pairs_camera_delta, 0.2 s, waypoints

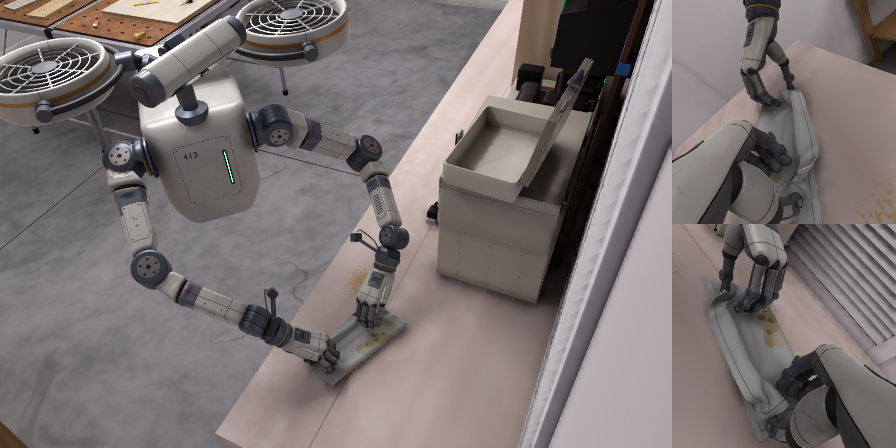R -38 336 1375, 22 72 66, 97 -12 -19, 32, tips 14 23 125, 21 70 125, 4 70 125, -13 70 122, -28 72 109. L 85 239 1461, 2 80 60, 51 -53 68, 32, tips 15 -23 124, 21 -70 125, 4 -70 125, -12 -70 122, -28 -72 109. Camera 1207, -9 -72 -69

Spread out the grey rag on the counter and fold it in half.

R: position x=+1 y=+2 z=+3 rotation rx=+0.1 ry=-0.1 rz=+0.0 grip=-1 thumb thumb_x=+2 thumb_y=+1 thumb_z=+0 index index_x=+0 index_y=+0 index_z=+0 middle middle_x=+0 middle_y=+0 middle_z=+0 ring ring_x=+0 ring_y=+0 ring_z=+0 little little_x=+0 little_y=-1 little_z=+0 | L: position x=+0 y=+1 z=+1 rotation rx=+0.0 ry=-0.1 rz=+0.0 grip=+2 thumb thumb_x=+1 thumb_y=+2 thumb_z=+0 index index_x=+0 index_y=+1 index_z=+0 middle middle_x=+0 middle_y=-1 middle_z=+1 ring ring_x=+0 ring_y=+0 ring_z=+0 little little_x=+0 little_y=+1 little_z=+0
